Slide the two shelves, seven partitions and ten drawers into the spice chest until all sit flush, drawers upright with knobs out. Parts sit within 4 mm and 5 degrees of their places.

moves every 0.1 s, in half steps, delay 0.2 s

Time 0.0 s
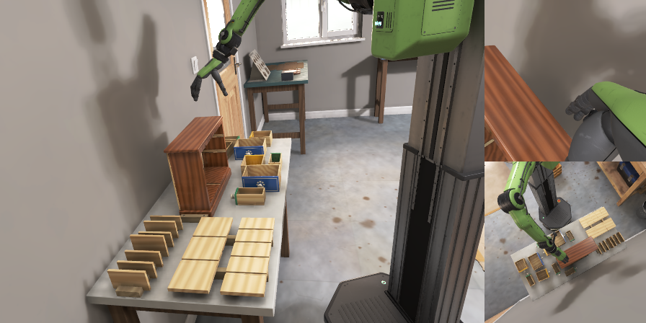C525 R457569564500600500402500481096t515488623i521606624m504606625r487607622e531469572

hold
B498500503
B493500512
B487500524
R503496497 B480499536
R503496495 B474499546
B468498555
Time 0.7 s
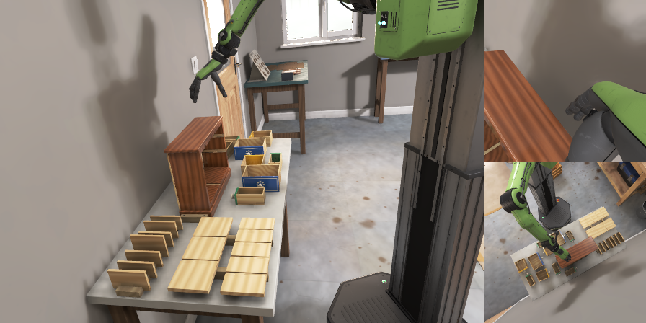C525 R456570557500600500403500476096t515488623i521606624m504606625r487607622e531469570

B464498563
B460497570
B458497573
R502498499 B456497576
B455497577
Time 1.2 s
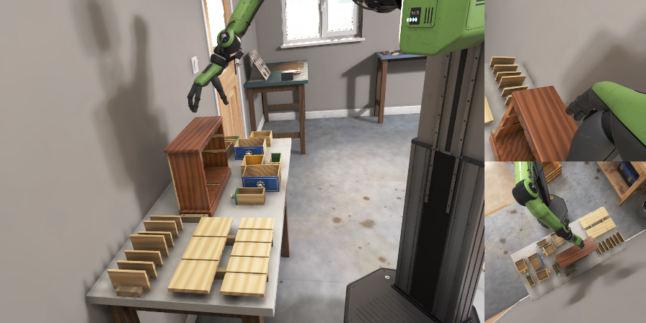C525 R461569523500600500411500454096t515488623i521606624m504606625r487607622e529469555

B456497577
R500500500 B458497573
B461497568
B465498562
R498500501 B469498553
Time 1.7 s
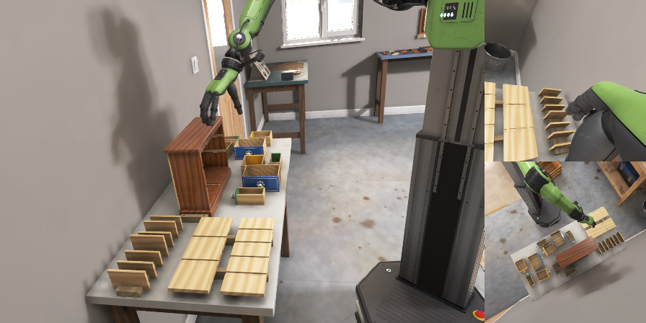C525 R477569485500600500427500431096t515488623i521606624m504606625r487607622e534469534

B474498544
R498500501 B480499534
R498502501 B487499522
B494499511
R496502501 B503499510
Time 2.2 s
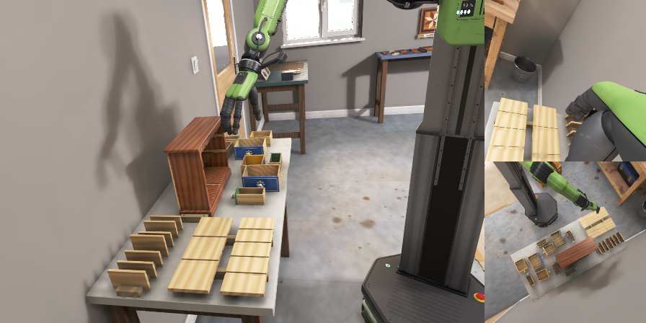C525 R490569467500600500440500420096t515488623i521606624m504606625r487607622e540469522

B515500522
R498502494 B526500542
B534501558
R499504483 B537502564
B535502561
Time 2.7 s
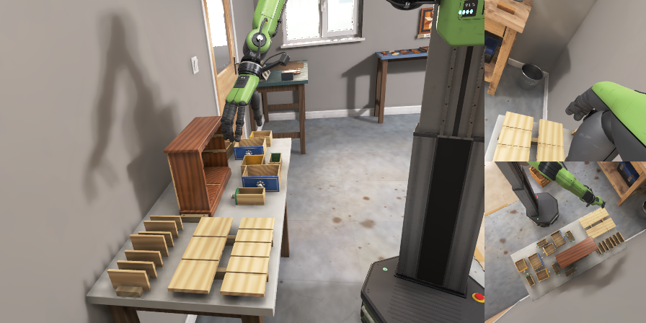C525 R492569448500600499447499415096t515488623i521606624m504606625r487607622e536469511

B528501548
B518501530
R503494516
R500496516
hold
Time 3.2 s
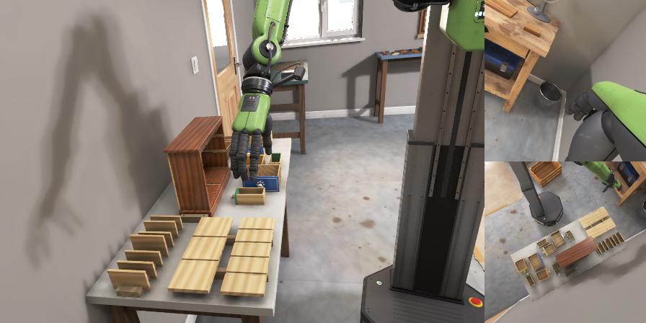C525 R497570403500600501463501407096t515488623i521606624m504606625r487607622e531469472

hold
hold
hold
hold
R501498502
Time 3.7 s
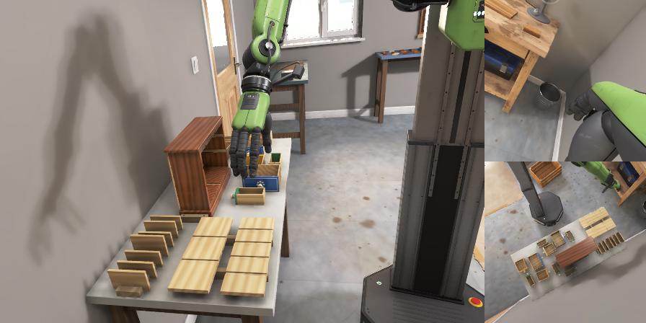C525 R497570406500600500462500407096t515488623i521606624m504606625r487607622e530469473

hold
hold
R500502497
R502512499e500512500
R500528500e498530501
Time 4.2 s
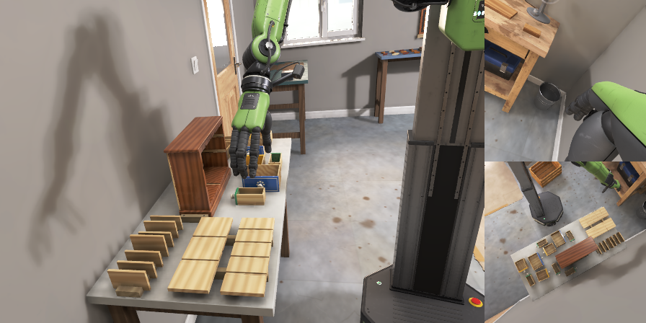C525 R497569406500600500462500407096t515488623i521606624m504606625r487607622e530469473

R500544500e499542498
R499554498e501548494
R499556498e501548492
R499552498e501546494
R502548499e500544500
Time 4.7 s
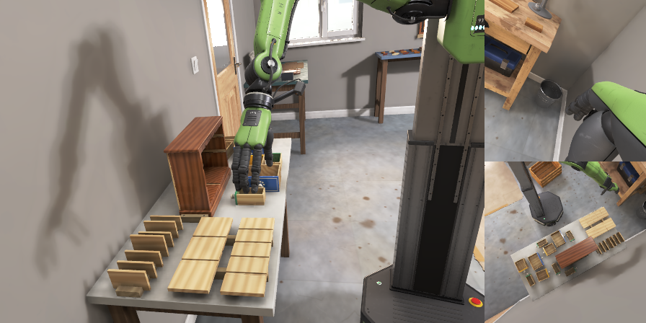C525 R497580406500600501462501408096t515488623i521606624m504606625r487607622e530478472

R500546500e500544500
R500538500e499542506
R499526498e499534508
hold
hold
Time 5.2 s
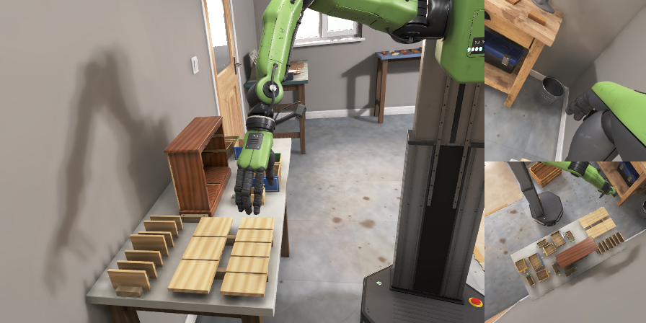C525 R497591406500600501462500408096t515488623i521606624m504606625r487607622e530490472

hold
hold
hold
R499504518498494501500t500505501i500495501m500494500r500494500
R499506534497486505500t500512501i500488501m500488500r500488500
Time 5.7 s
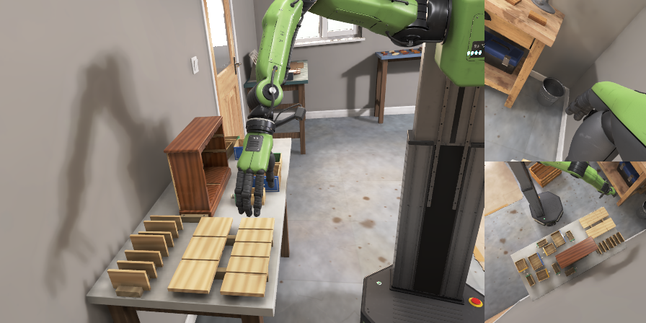C525 R497592406500600500462500407096t515488623i521606624m504606625r487607622e530492473

R498508542495484507500i500487501m500488500r500488500
R500510541493484508500t500513500i500488500m500488500r500488500
R503510536493482508500t500512500i500489500m500488500r500488500
R504510530492482509500t500513500i500489500m500488500r500488500
R506512526493484511500t500513500i500489500m500488500r500488500
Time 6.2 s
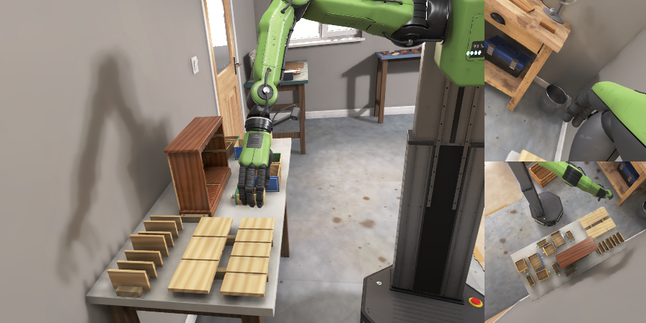C525 R496594415495600495474494404073t515503624i521590626m504591625r488591622e527496485

R504512525492484512500t500511500i500489500m500488500r500488500
R505510522490484513500t500510500i500488500m500488500r500488500
R505510519490486513500t500509500i500489500m500489500r500489500
R507510515491486515500t500508500i500494500m500495500r500495500
R506510511491486518500t500503500i500496500m500496500r500496500
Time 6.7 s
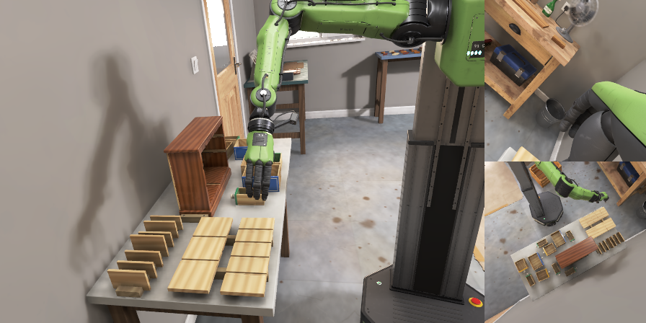C525 R497597421485598486491484402037t515520624i521572626m504572625r488572622e526505501

R505510509489488519500t500503500
R503510507489490519500t500504499i500496499m500497499
R502510506491490520500t500502500i500499500m500499500
R503510503490490523500i500501500
R503510500492492525500
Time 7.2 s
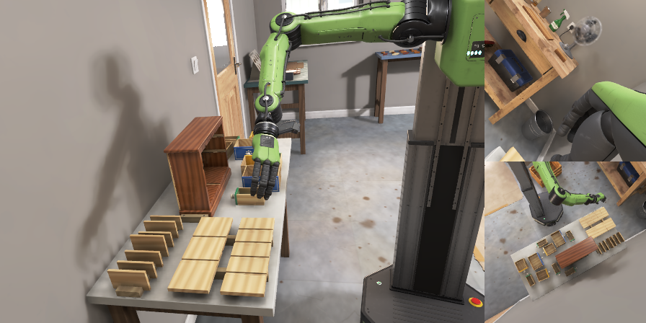C525 R498599423471592475505475403023t515527624i521565625m504566625r488567622e527517514

R502510499493492526500i500501500
R499510498494494525500
R500510497496496527500
R499510496497498528500
R496510495498498527500
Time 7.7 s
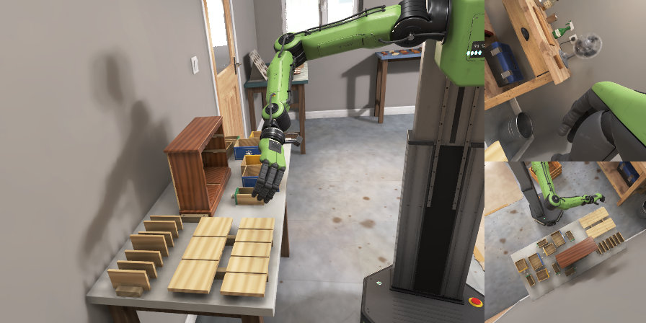C525 R497602423453582467518472406024t515527624i521566625m504566625r488567622e531531522

R496510495500498526500
R496512495501500527500
R493512495504502527500
R495512497506504526500
R495514497507504525500
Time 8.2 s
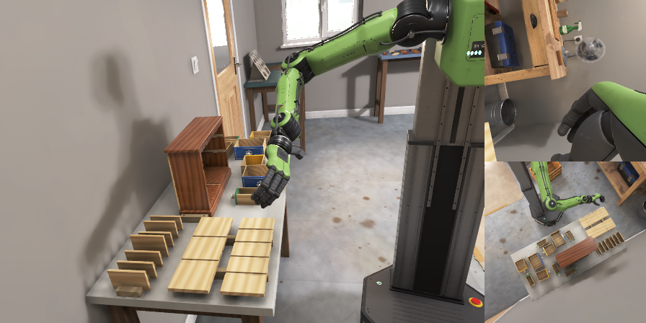C525 R495604422434567466526478406024t515527624i521566625m504566625r488567622e537547526

R495516497510504525500
R495518497512504524500
R496518498515504522500
R496518498516506520500
R497520500518506519500
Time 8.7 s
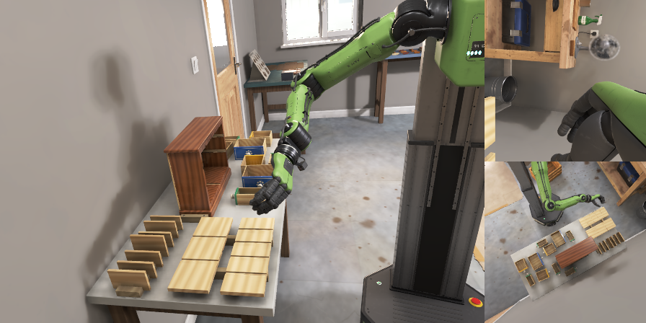C525 R493608421419553475526493404024t515527624i521566625m504566625r488567622e544562525

R498522501519504518500
R500524500521504517500
R501524502524504514500
R503526503526504513500
R504528505527502512500
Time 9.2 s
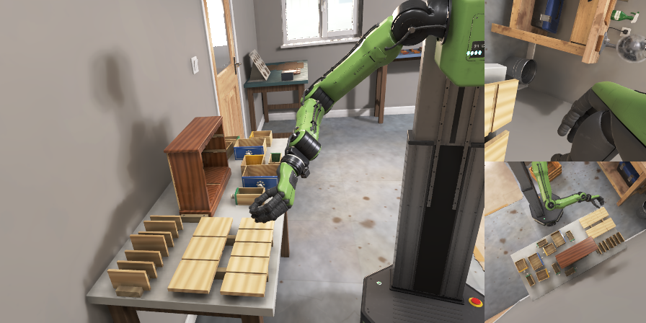C525 R492613422410543487521515403024t515527624i521566625m504566625r488567622e551574520

R507530505529502510500
R509530505529500507500
R511530504532500505500
R514532504534498504500
R517532505534498501500
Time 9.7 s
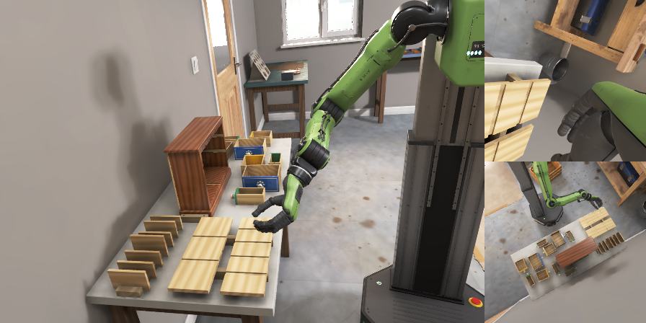C525 R493621424407536499517542411024t515527624i521566625m504566625r488567622e558583513

R519534508534496498500
R521532507534494498500
R522532508533494497500
R523530507533492494500
R526530507535492492500
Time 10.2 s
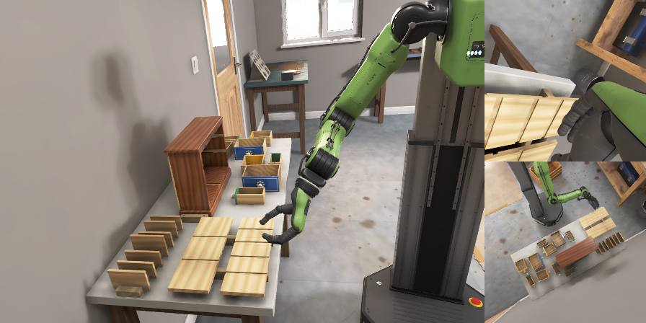C525 R498630426407535507521568430024t515527624i521566625m504566625r488567622e564589505

R526528507534492491500
R528528509531490491500
R529526507530490489500
R530524509531490488500
R530524509530488486500
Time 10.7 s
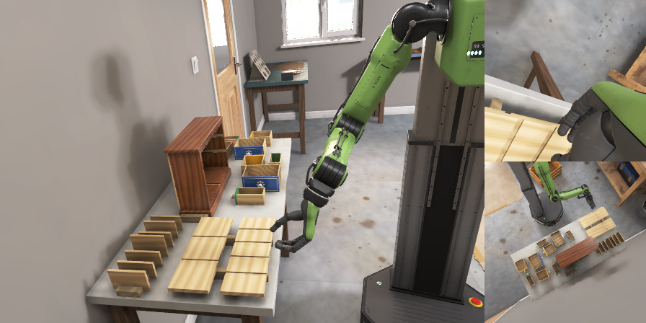C525 R505638428409540510532584456024t515527624i521566625m504566625r488567622e569593497

R530522509530488486500
R528520509529488485500
R512522511524490488500
R493524511518494493500
R481520508510498497500
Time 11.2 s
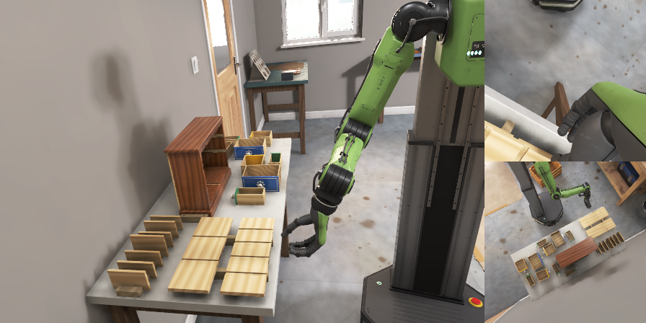C525 R513644431413548512546587484024t515527624i521566625m504566625r488567622e573595490

R475516504
R484510503501500502500
R496502501
hold
hold
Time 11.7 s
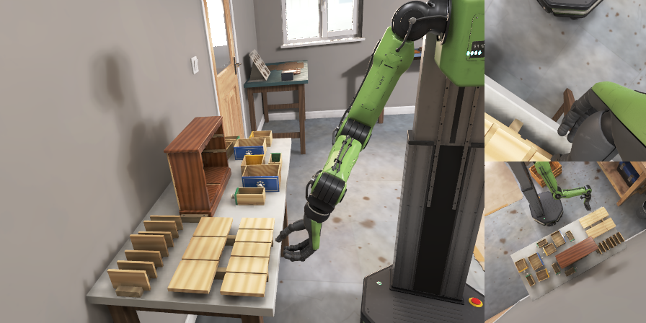C525 R509649432414549514548587491024t515527624i521566625m504566625r488567622e571594487

R484510503
R465522505500500503500
R454522506501500504500
R452518508503500503500
R459512507503500503500
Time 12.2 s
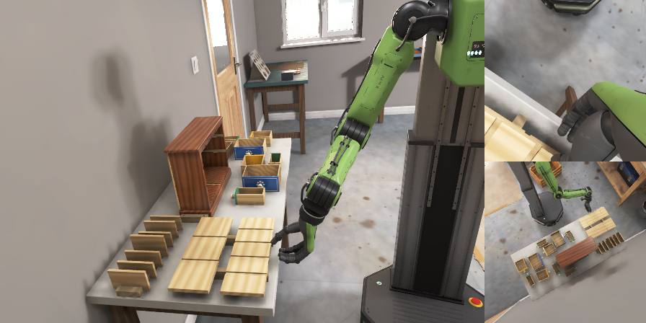C525 R504652433413547514547588491024t515527624i521566625m504566625r488567622e570594486

R469506507
R484502503
R494500499
R500498500500500500500
hold
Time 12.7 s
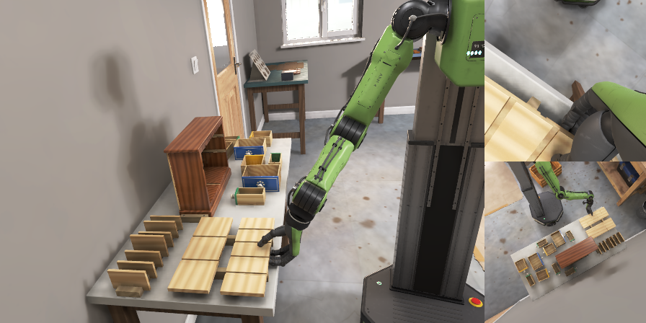C525 R495654435412545515545589493024t515527624i521566625m504566625r488567622e566591482

R500500500t500504500i500495500m500496500r500495500
Rt500505500m500495500
Rt500505500i500495500m500495500r500495500
Rt500505500i500494500m500495500r500494500
Rt500504500i500495500m500495500
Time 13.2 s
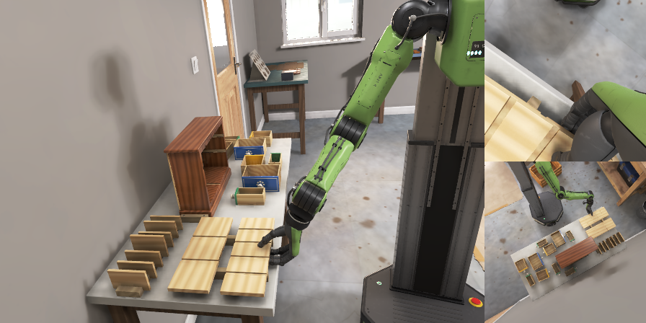C525 R495654435412545515545589493016t515531624i521562626m504562625r488562622e566591482

Rt500499500i500494500m500494500r500500499
Rt501507498i500496499m500498499r500497499
Rt502521493i499490496m500496497r500496498
Rt504533486i499485493m500494496
Rt504534484i499482491m501491495r501495498
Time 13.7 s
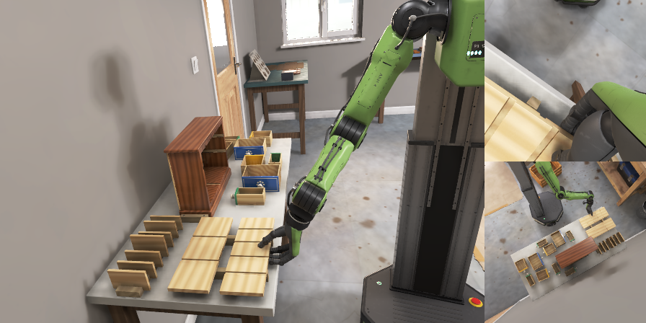C525 R495654435412545515545589493011t515532625i521558626m504558626r487560622e566591482

Ri499481491m501490495r501494498
Rt504532485
hold
hold
R503502497
hold
R505504496
R506504495
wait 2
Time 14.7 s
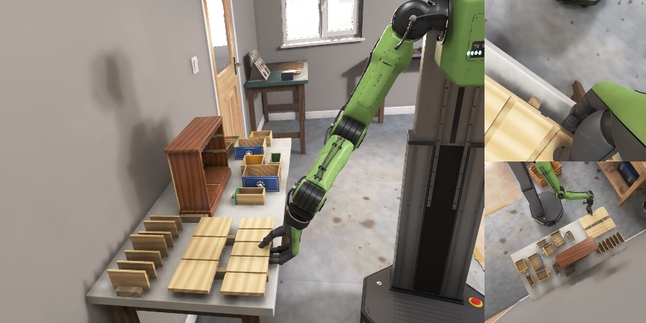C525 R495653435412545515545589493008t515535624i520558625m504558625r487560622e566591483

Rt506531486r501493497
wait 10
R502504493
hold
R502502493497500500500
R503502495
hold
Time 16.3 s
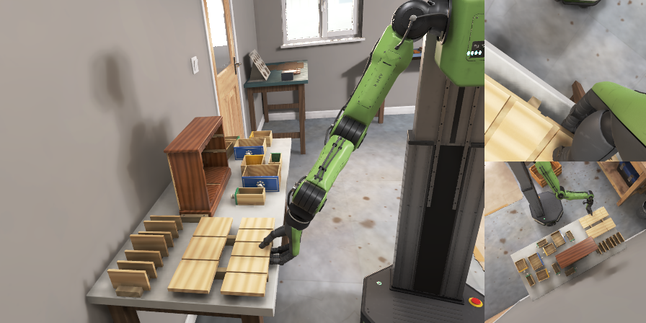C525 R495654435412545515545589493008t515535624i520558625m504558625r487560622e566591482

hold
R503494495e502490493
R503478495e502474493
R503460495e501460494
R505450496e500456497
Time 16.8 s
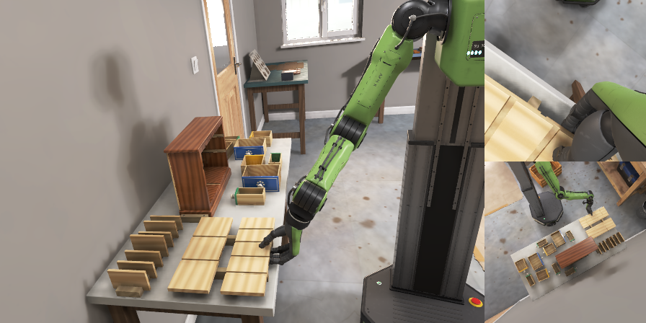C525 R495653435412545515544589492008t516535624i520558625m504558625r487560622e566590483

R503446497e500454500
R502448499e500456500
R500454500t502530486m500493497r500499500e499456498
R500470500t500531486e500462497
Rt499531485
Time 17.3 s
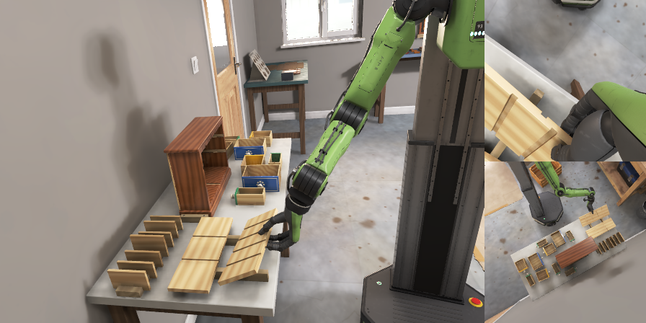C525 R496640434412545515545589492006t518536624i520557625m505556624r488555620e566578482

Rt498531486
R500496500t498531485
hold
hold
R493496523501502504500
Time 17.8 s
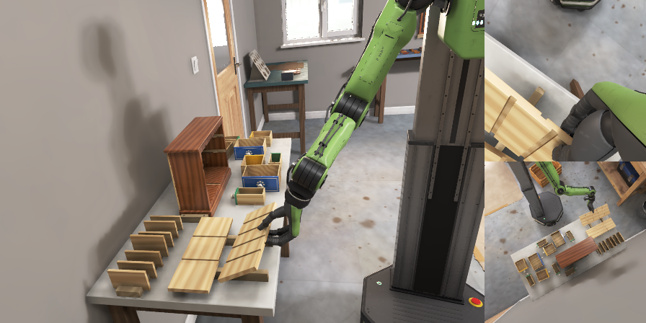C525 R496637434412546515545589492006t516536624i520557625m504557624r488556621e566574482

R482494548503506507500
R473490575504506512500
R467484593505506516500
R463478607507506518500
R462470613508506519500
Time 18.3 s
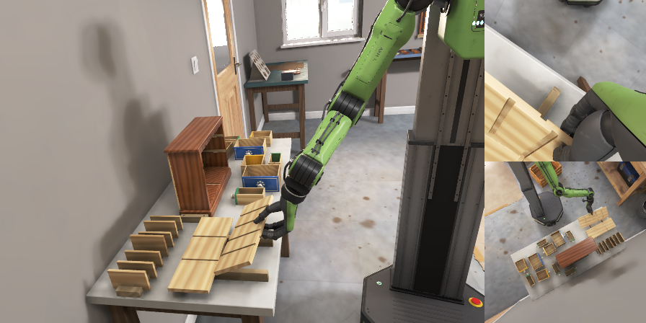C525 R492636443411541518540591492006t515536624i520557625m504557624r488557621e565573489

R465460613508502522500
R467452609508498522500
R474446598508496522500
R480442587508492519500
R489442573508488517500
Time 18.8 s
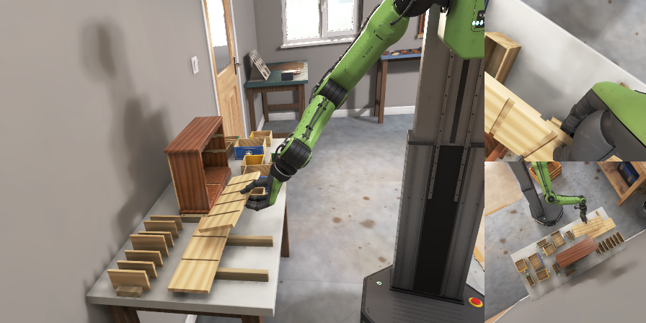C525 R483627473405523523523597498006t515536624i520557625m504557624r488557621e559566514

R498444558507486515500
R508450542506484511500
R515458529505482506500
R518468519505484503500
R518480509506488501500
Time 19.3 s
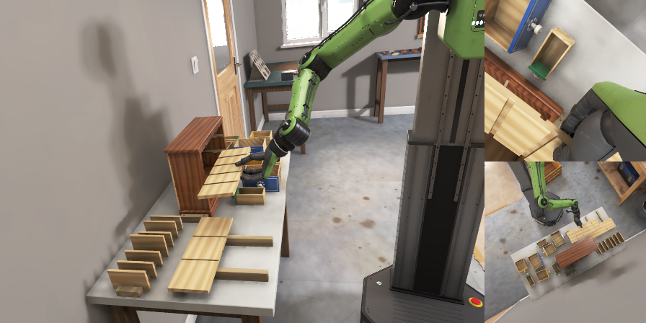C525 R481613490401508513509599506006t515536624i520557625m504557624r488557621e551545535

R511490504503494500500
hold
hold
hold
hold
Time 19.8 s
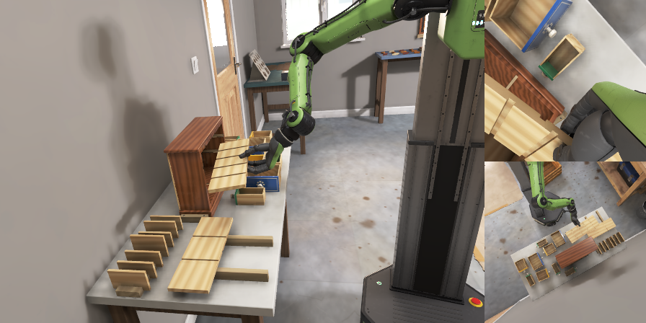C525 R485608493400508503508599509006t515536624i520557625m504557624r488557621e546534538

hold
R500494503
R498492504
hold
hold
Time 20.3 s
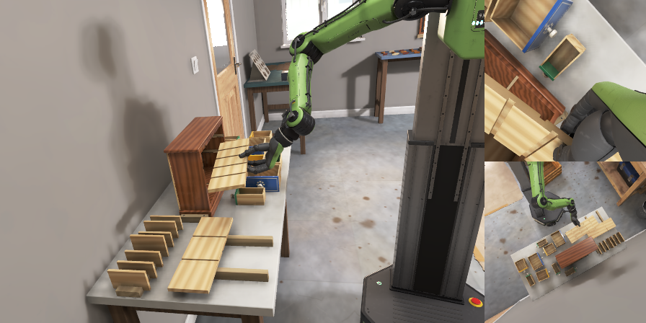C525 R485608493400508504508599509006t515536624i520557625m504557624r488557621e546534538

hold
R500500500
R500508500e497508500
R500518500e496516498
R500518500e496518498
R502508499e497508500
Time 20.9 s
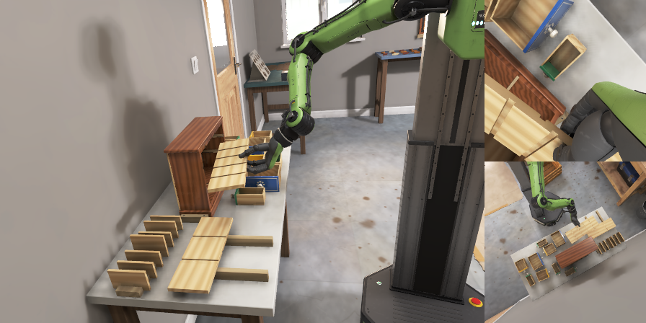C525 R484609493400508504508599509006t515536624i520557625m504557624r488557621e546534538

hold
R500496500
hold
hold
B499500500
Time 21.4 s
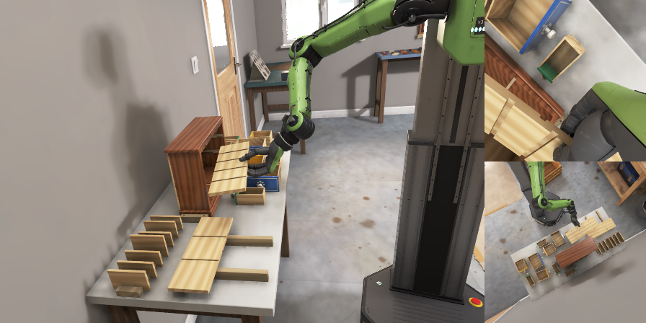C525 R485611493400508503508599509006t515536624i520557625m504557624r488557621e546537538

B491500500
B476500499
B461500504
B452499508
B450499507
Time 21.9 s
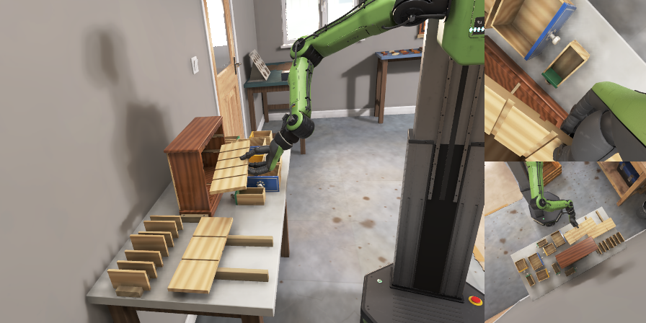C525 R486612499400508506508599510006t515536624i520557625m504557624r488557621e548537544

B456499506
B469499506
B486499506
hold
hold
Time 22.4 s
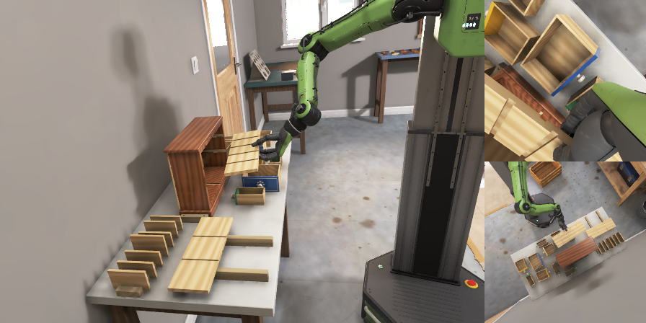C525 R496611522400507505508599509006t515536624i520557625m504557624r488557621e557537565

hold
hold
hold
hold
hold
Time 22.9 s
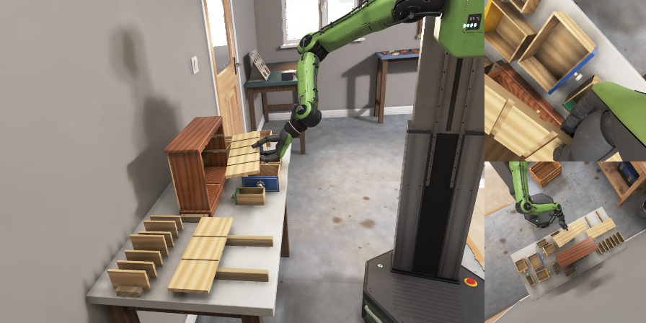C525 R495612520400508504508599509006t515536624i520557625m504557624r488557621e557537565

hold
hold
R502496512498504501500 B500500500
R500494523497508503500
R500494526495508504500
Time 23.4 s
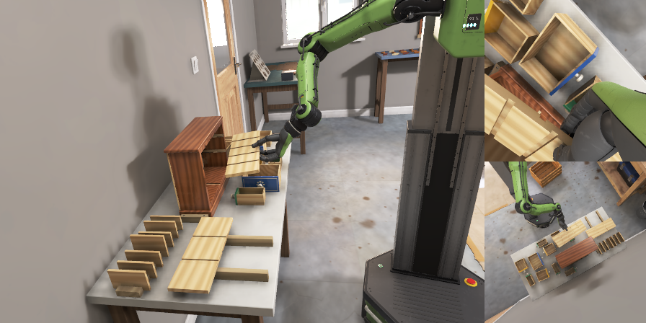C525 R495612520400508504508599509006t515536624i520557625m504557624r488557621e557537565

R499494524495508504500
R499494524495508504500
R496494524495508504500
R482500519497506505500
R468506515
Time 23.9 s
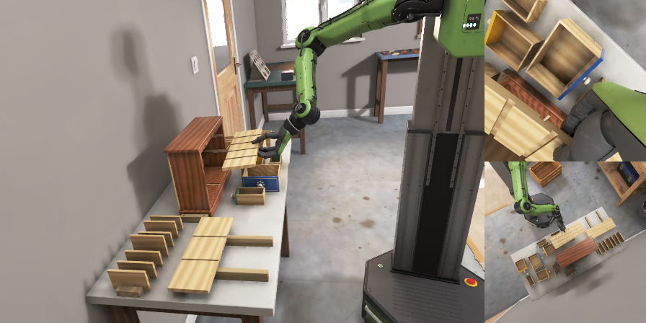C525 R495611527401506511506600505006t515536624i520557625m504557624r488557621e555531565

R466508509500502503500
R474508506
R485502504
R496498501
hold
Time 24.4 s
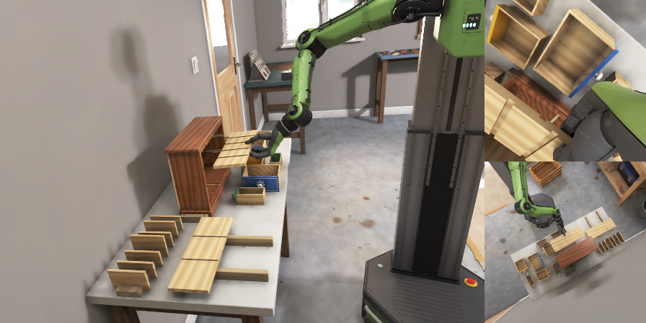C525 R489613531401504514505600503006t515536624i520557625m504557624r488557621e556534565

hold
R493498498
R486498498
R482498499
R482498499500500503500
